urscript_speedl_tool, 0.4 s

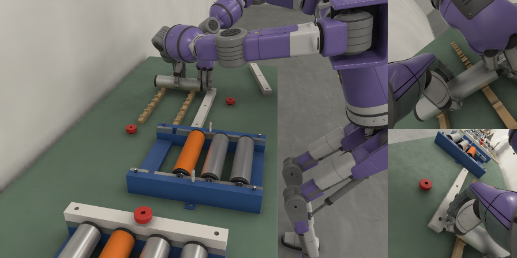R 58 502 1184, 0 100 0, -17 0 -99, 17, tips 15 31 124, 24 63 125, 7 63 126, -10 42 59. L -53 499 1211, 2 100 0, -25 0 -97, 42, tips 15 -18 125, 21 -74 125, 4 -75 125, -12 -74 121. Base. Camera 1345, 0 51 86, 100 -1 0

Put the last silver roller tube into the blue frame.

speedl(in_tool([0.029, 0.003, -0.001, 0.00, 0.00, 0.00]), a=5) # right
rq_move(208) # right
set_thumb([0.000, 0.000, 0.000]) # right
set_index([0.000, 0.001, 0.002]) # right
set_middle([0.000, 0.000, 0.000]) # right
set_ring([0.000, -0.003, 0.011]) # right
speedl(in_tool([0.000, 0.000, 0.000, 0.00, 0.00, 0.00]), a=5) # left
rq_move(183) # left
set_thumb([0.000, 0.000, 0.000]) # left
set_index([0.000, 0.000, 0.000]) # left
set_middle([0.000, 0.000, 0.000]) # left
set_ring([0.000, 0.000, 0.000]) # left
set_base([0.000, 0.000, 0.000])
